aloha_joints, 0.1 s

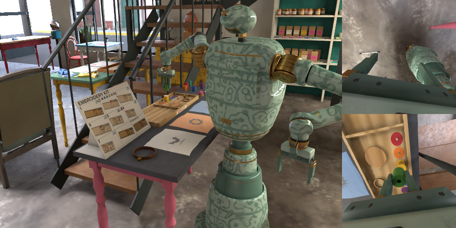R joints 78 142 -114 79 133 -71 -75, -118 -707 968, 0 0 -100, 38 -93 0, 32. L joints -42 76 20 132 89 -90 63, 259 402 891, 0 0 -100, 0 -100 0, 110. Torso joints 370. Base. Camera 1300 796 1520, -65 -67 -35, -71 70 -2
[-0.741, 1.324, 0.342, 2.296, 1.560, -1.568, 1.108, 1.00, 1.358, 2.484, -1.984, 1.377, 2.316, -1.232, -1.316, 0.29, 0.370, 0.000, 0.000, 0.000]

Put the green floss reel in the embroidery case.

[-0.740, 1.326, 0.340, 2.297, 1.559, -1.568, 1.110, 1.00, 1.469, 2.447, -2.041, 1.169, 2.335, -1.288, -1.441, 0.26, 0.370, 0.000, 0.000, 0.000]
